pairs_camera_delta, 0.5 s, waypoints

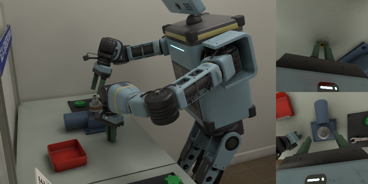R -195 -11 1278, -28 95 16, -46 -28 84, 76. L -115 202 1177, 0 95 31, -73 -22 65, 16. Base. Camera 570, 0 -95 -31

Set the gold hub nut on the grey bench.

R: position x=-6 y=+40 z=+13 rotation rx=-0.1 ry=+0.1 rz=+0.0 grip=-29 | L: position x=+1 y=+1 z=+0 rotation rx=+0.0 ry=-0.1 rz=+0.0 grip=-5 | base forward=-1 left=+0 turn_left=+0.0
